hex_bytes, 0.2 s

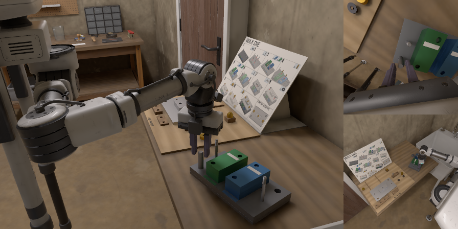R 59 434 664, 1 100 2, 89 0 -45, 26. Base. Camera 519, -2 43 90, 100 5 0

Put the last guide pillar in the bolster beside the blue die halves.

86F7DA6FD7FF8017F2C36800800800
